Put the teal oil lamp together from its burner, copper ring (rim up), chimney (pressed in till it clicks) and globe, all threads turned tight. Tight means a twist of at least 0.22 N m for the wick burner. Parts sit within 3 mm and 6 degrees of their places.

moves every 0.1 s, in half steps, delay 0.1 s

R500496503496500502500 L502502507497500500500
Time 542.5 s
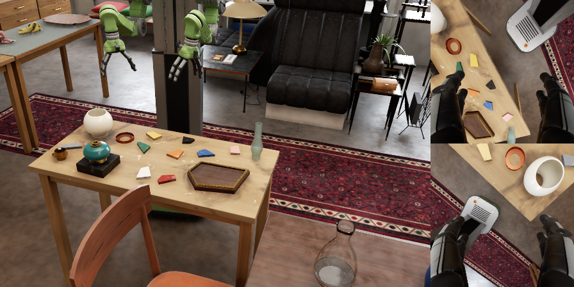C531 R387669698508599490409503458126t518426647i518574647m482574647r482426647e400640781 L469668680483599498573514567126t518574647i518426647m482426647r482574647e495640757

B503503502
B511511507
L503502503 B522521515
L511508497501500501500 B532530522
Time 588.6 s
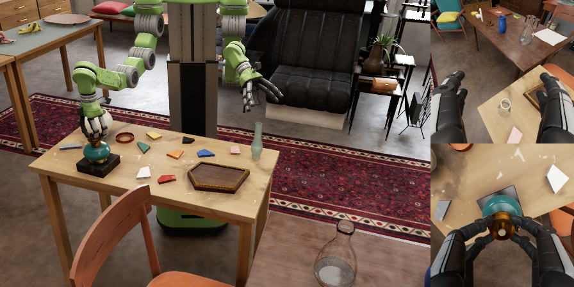C531 R383697588500600500559500420027t519478646i518522646m482521646r482478646e406662658 L551668608547557433418500443126t518574647i518426647m482426647r482574647e525681711

R503496506501606499500
R503498506500606497500
R503496508499606499500
R503496508499608499500i500487496m500487496
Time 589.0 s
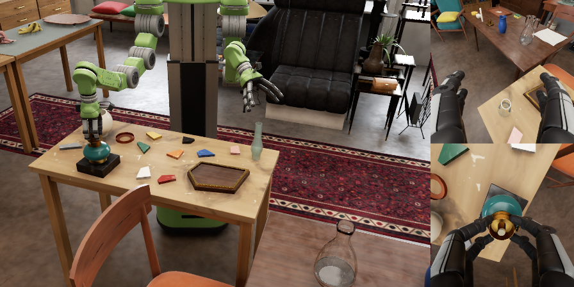C531 R383697588499600501487501401027t519478646i518521646m482520646r482478646e406661658 L551668608547557433418500443126t518574647i518426647m482426647r482574647e525681711

R505496507500606497500
R505496510500606497500
R505496510499600499500
R505496510499564499500
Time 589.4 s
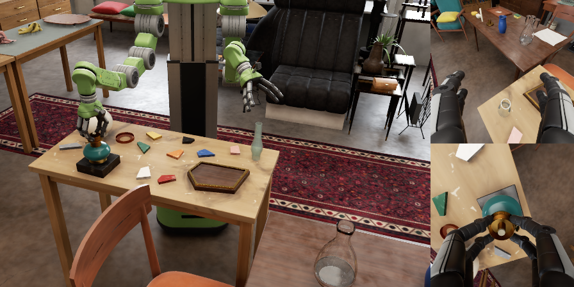C531 R383697588500600501422500437027t519477646i518520646m482520646r482477646e406661658 L551668608547557433418500443126t518574647i518426647m482426647r482574647e525681711

R505496510499526499500i501489496
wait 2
R505494510t500509497i500492497m500490496r500511496
Rt500503499i500497499m500497499r500504499
Rt500499500i500501500m500501500r500499500
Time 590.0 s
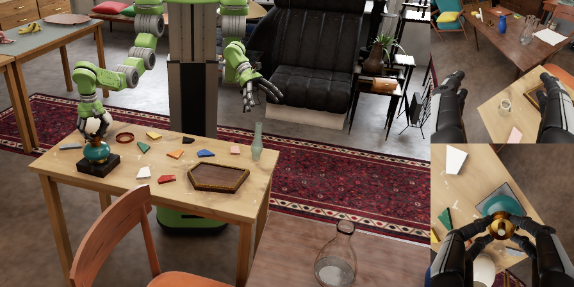C531 R383697588500600501416500446028t519477646i518521646m482521646r482477646e406661658 L551668608547557433418500443126t518574647i518426647m482426647r482574647e525681711

R505496510t500499500i500501500m500501500r500499500
Rt500499500i500502500m500502500r500498500
R508498510500494497500t500499500i500502500m500503500r500498500
R507498507500458497500t500495500i500507500m500507500r500495500
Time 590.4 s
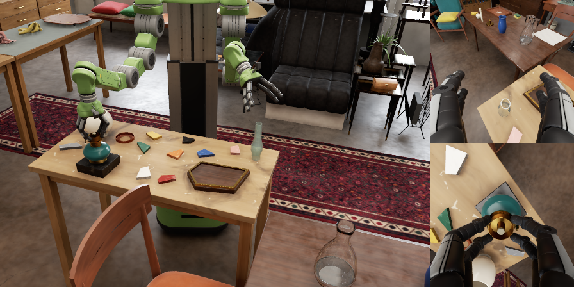C531 R383697588500600500417500445033t519474646i518523646m482523646r482474646e406661658 L550668608547557433418500443126t518574647i518426647m482426647r482574647e525681711

R506498505501420499500t500494500i500508500m500507500r500495500
R502496507499400501500t500497500i500507500
R503498508499398501500i500503500
R502498507500398500500
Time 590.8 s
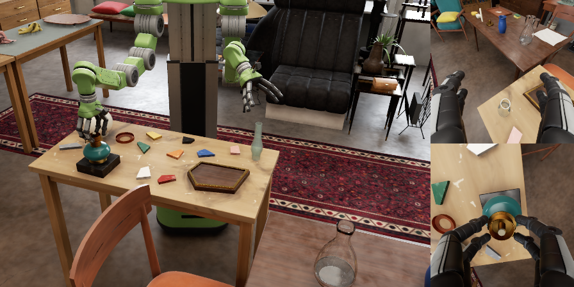C531 R383697588500600500468500405045t519469647i518531646m482530646r482470646e406659659 L550668608547557433418500443126t518574647i518426647m482426647r482574647e525681711

R503496506500398500500
R502498507500398500500
R502500507499404501500
R503498506499440501500
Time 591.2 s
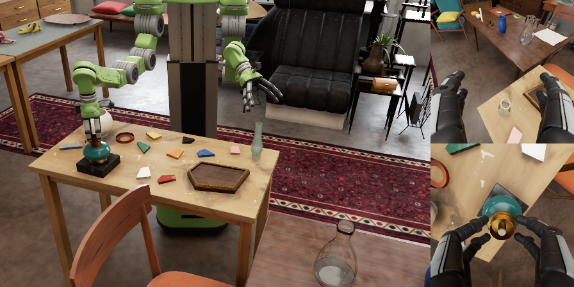C531 R383697588500600500540500408045t519470647i518531646m482530646r482470646e407657660 L550668608547557433418500443126t518574647i518426647m482426647r482574647e525681711

R503498506500478500500
hold
hold
hold
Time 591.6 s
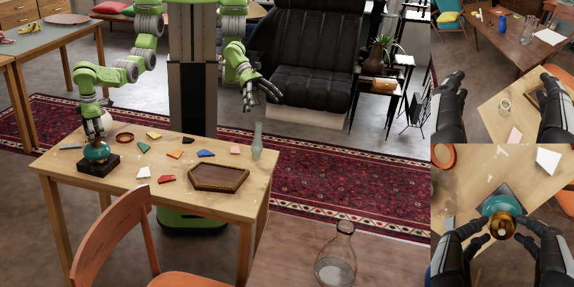C531 R383697588500600500549500413045t519470647i518531646m482530646r482470646e407656660 L550668608547557433418500443126t518574647i518426647m482426647r482574647e525681711

hold
R502496507
hold
hold
R505498507
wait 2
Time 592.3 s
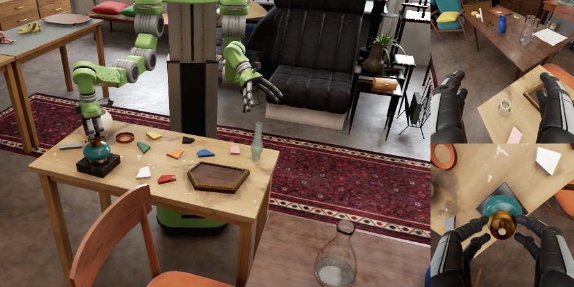C531 R383696588500600500549500413045t519470647i518531646m482530646r482470646e407656660 L550668608547557433418500443126t518574647i518426647m482426647r482574647e525681711

R503498508t500505500i500495500m500496500r500505500
Ri500490500
Rt500505500i500495500m500496500
Rt500505500i500496500m500496500r500504500
Rt500505500i500501500m500496500r500504500
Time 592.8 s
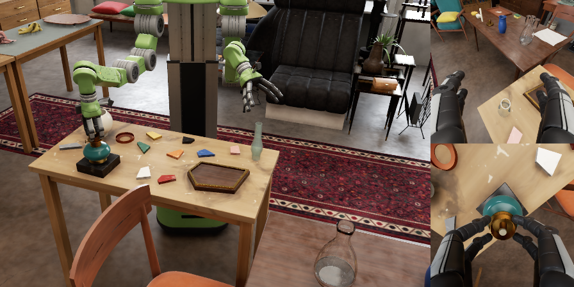C531 R383696588500600500549500413033t519475646i518525646m482526646r482474646e407656660 L550668608547557433418500443126t518574647i518426647m482426647r482574647e525681711

R503498506m500496500r500504500
Ri500497499
Rt500506498i500490498m500491498r500508498
Rt500510497i500485496m500486496r500513496
Rt500507497i500490497m500489496r500509496
R503498506500516500500i500492498m500491497r500508497
